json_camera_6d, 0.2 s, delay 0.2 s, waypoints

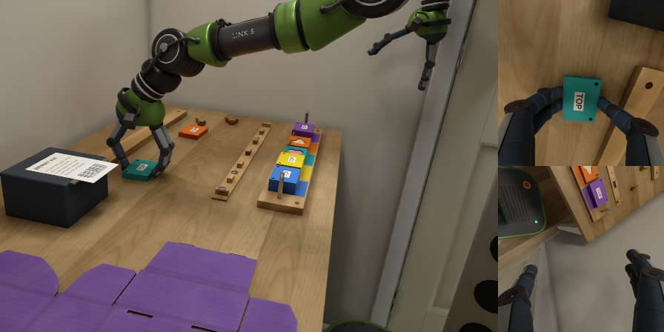R 365 -243 1081, -41 71 57, -70 -65 31, 126, tips 0 -75 146, 12 74 147, -12 74 147. L -212 -1 865, -9 91 39, -99 -13 7, 45, tips 0 30 145, 12 -31 147, -12 -31 147. Base. Camera 373, 9 -92 -39
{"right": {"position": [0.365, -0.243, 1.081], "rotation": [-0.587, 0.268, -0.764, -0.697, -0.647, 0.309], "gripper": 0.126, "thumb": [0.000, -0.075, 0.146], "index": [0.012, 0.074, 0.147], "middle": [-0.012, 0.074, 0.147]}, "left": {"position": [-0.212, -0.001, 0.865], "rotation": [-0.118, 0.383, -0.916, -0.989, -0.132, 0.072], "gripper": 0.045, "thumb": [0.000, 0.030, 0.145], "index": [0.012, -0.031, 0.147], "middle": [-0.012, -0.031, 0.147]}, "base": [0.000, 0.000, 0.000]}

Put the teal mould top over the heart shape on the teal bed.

{"right": {"position": [0.365, -0.243, 1.081], "rotation": [-0.587, 0.267, -0.764, -0.697, -0.647, 0.309], "gripper": 0.126, "thumb": [0.000, -0.075, 0.146], "index": [0.012, 0.074, 0.147], "middle": [-0.012, 0.074, 0.147]}, "left": {"position": [-0.188, -0.040, 0.860], "rotation": [-0.131, 0.375, -0.918, -0.987, -0.137, 0.085], "gripper": 0.030, "thumb": [0.000, 0.016, 0.141], "index": [0.012, -0.017, 0.144], "middle": [-0.012, -0.017, 0.144]}, "base": [0.000, 0.000, 0.000]}
